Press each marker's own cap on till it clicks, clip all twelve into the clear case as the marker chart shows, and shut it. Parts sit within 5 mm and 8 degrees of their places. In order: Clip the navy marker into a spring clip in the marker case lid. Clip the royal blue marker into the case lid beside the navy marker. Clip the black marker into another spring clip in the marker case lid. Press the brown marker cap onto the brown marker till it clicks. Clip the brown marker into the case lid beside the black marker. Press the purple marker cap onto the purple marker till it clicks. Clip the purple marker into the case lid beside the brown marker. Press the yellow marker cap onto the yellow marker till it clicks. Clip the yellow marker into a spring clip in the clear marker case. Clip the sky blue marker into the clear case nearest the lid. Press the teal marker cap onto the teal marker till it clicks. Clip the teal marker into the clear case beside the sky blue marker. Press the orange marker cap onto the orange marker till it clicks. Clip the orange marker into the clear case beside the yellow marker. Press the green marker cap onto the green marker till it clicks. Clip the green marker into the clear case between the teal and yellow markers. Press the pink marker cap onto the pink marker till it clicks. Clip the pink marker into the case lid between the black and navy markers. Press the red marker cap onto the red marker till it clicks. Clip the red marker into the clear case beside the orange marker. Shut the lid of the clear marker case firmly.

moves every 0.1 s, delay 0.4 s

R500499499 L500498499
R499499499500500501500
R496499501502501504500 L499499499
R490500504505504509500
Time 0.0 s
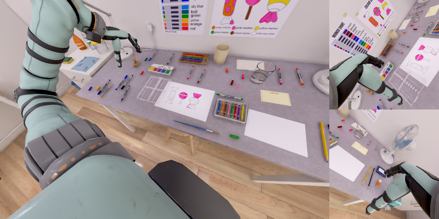C557 R613569246500600500562500578080t513490603i518589604m503590605e603520153 L458556347500600500438500422080t513510603i518411604m503411605e387555306 E539547

R484501508507506515500
R479501512509508522500
R474498515511511528500
R470494519512515535500
R467489522512519542500
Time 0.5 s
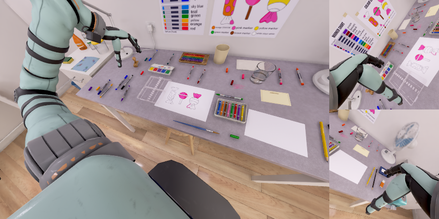C557 R611569247493600503564502576080t513490603i518589604m503590605e603520153 L458557347500600500438500422080t513510603i518411604m503411605e387555306 E539547

R468482524511522548500
R471475526510524554500e507506508
R478468528508528559500e506503509
R487464529504530564500e507504511
R498465529500531569500e508506512
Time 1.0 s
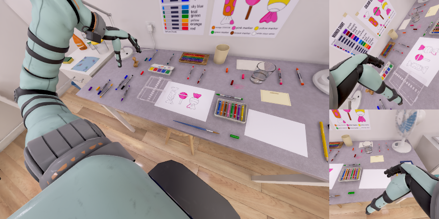C557 R593566260438571534573535559080t513490603i518589604m503590605e606523155 L458557347500600500438500422080t513510603i518411604m503411605e387555306 E539547

R510468529497532573500e508505513
R521475527494533575500
R530486524490533577500
R534499520488533578500
R535512516487533577500
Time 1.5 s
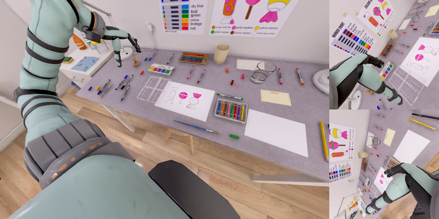C557 R586545277441481578514593534080t513490603i518589604m503590605e610526160 L458556347500600500438500422080t513510603i518411604m503411605e387554306 E539547

R533524511486533574500
R528533505485534572500
R521539499485534568500
R513542494485534562500e504499515
R506542490485534556500e503497517
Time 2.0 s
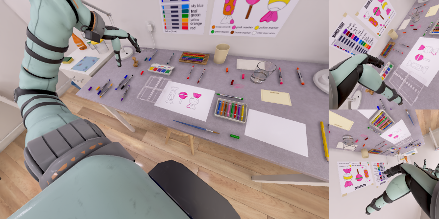C557 R604543289533479592424551539080t513490603i518589604m503590605e614527168 L458556347500600500438500422080t513510603i518411604m503411605e387554306 E539547

R500538487485534549500e502494516
R496534484486532543500e502497512
R493528483487529536500e501497511
R492523484487526530500e501495510
R491518485489523524500e501498509
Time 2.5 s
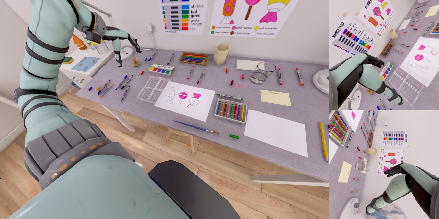C557 R616571287551574544460475588080t513490603i518589604m503590605e616527176 L458557347500600500438500422080t513510603i518411604m503411605e387555306 E539547

R492513487491519518500e500496508
R494509490493514513500
R496504494495508508500
R498501497497504504500
R499500498
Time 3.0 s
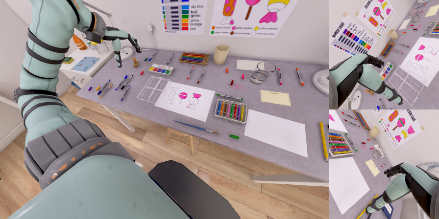C557 R611586277510599507520491598080t513490603i518589604m503590605e616525181 L458557347500600500438500422080t513510603i518411604m503411605e387555306 E539547

hold
hold
hold
hold
R500498499
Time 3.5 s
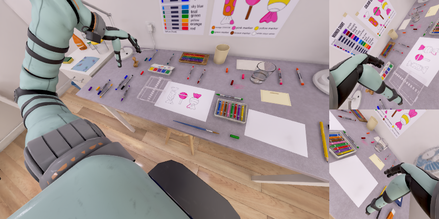C557 R609588275500600500532501595080t513490603i518589604m503590605e616524183 L458557347500600500438500422080t513510603i518411604m503411605e387555306 E539547

R500497498
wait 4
L502500499499502500500
L507503498498505500500
L511506498497508500500e506504508
L516509499496511499500e510508512
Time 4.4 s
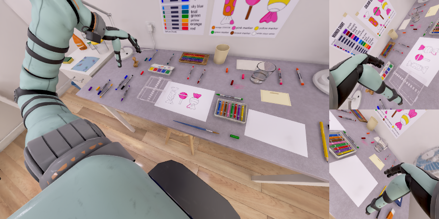C557 R609588275500600500532500595080t513490603i518589604m503590605e616523182 L458557347500600500438500422080t513510603i518411604m503411605e387555306 E539547

L520512498496515499500e510508512
L524514497495518499500e512507514
L529515496494520498500e517507518
L533515495495523497500e519506519
L535515493495525497500e521504520
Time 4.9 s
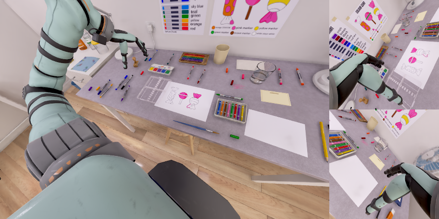C557 R609588275500600500532500595080t513490603i518589604m503590605e616524182 L464561347500600494427496432080t513510603i518411604m503411605e390556309 E539547

L537515492496525497500e523503521
L538514491496526496500e526501522
L538513490497526495500e527498521
L538513490498525495500e528496520
L536513491500523495500e529493519
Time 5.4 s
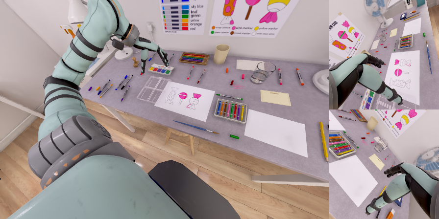C557 R609588275500600500532500595080t513490603i518589604m503590605e616523182 L479569345499599485407493465080t513510603i518411604m503411605e399559319 E539547

L533512492501522495500e528489517
L529511495502520496500e526486515
L526510497503517496500e525484513
L522510499503515496500e523483511
L518509503504513497500e521481509
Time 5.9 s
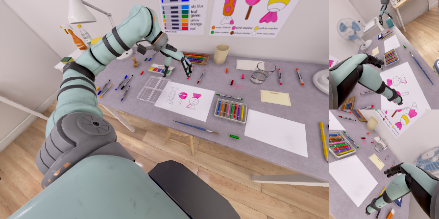C557 R609588275500600500532500595080t513490603i518589604m503590605e616523182 L500578340497598481401499512080t513510603i518411604m503411605e413556330 E539547

L514507505505511497500e519481507
R499498499 L510506507506509498500e514481504
L506505508506507498500e513484503
L504503508506505498500e510487502
L503502508505504499500e510489502
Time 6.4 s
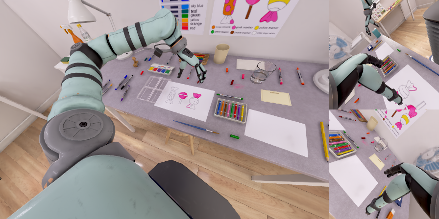C557 R609587275500600500532501595080t513490603i518589604m503590605e616523182 L515585340498599488411503546080t513510603i518411604m503411605e426546336 E539547

L502501507504503499500e507491501
L501500504e506494501
L500499502502501500500
hold
hold
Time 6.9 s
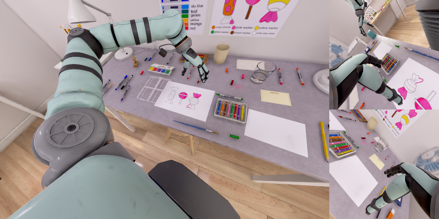C557 R608588275500600500532500595080t513490603i518589604m503590605e616523182 L518588345500600498417501556080t513510603i518411604m503411605e432537338 E539547

hold
L499499499
hold
L498497498
hold
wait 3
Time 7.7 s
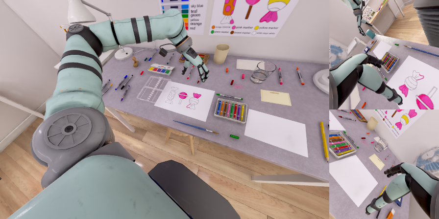C557 R608587275500600500532500595080t513490603i518589604m503590605e616523182 L519588346500600500418500557080t513510603i518411604m503411605e433535338 E539547

R499497499 L500498499
Re501505500 L499497499e501504501
Re501509499 L499497499e500507502
Re502512499 Le500510503
R500497500e502514498 Le500512503
Re502515498 Le500512503
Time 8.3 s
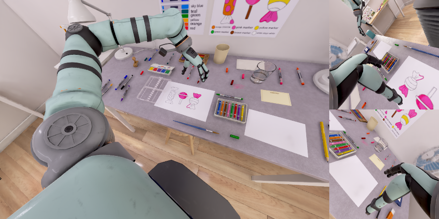C557 R608587274500600500532500595080t513490603i518589604m503590605e616523182 L518587346500600500418500557080t513510603i518411604m503411605e432535338 E539547

R499497498e502520498 Le500516504
R499496499e503520499 Le500517504
Re503520500 Le501517504
Re503521501 Le502517504
R499499499e504523502 Le502520505
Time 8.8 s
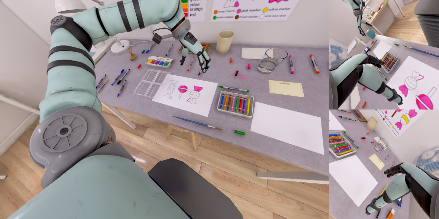C559 R604576270500600500531500595080t513490603i518589604m503590605e613518176 L513576341500600500417500556080t513510603i518411604m503411605e427529333 E539547

Re503521502 L499498499e502518505
R499498499e503517503 Le503515504
R499499499e503515503 L500499499e503513504
Re503509504 L500499499e504509504
R500500499 Le503507503
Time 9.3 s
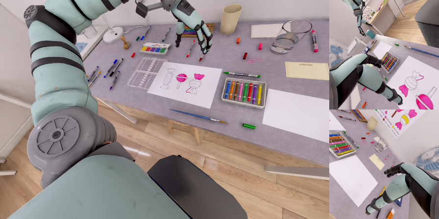C561 R599561265500600500530500595080t513490603i518589604m503590605e610516170 L507561335500600500417500555080t513510603i518411604m503411605e420524327 E539547

hold
hold
hold
hold
hold
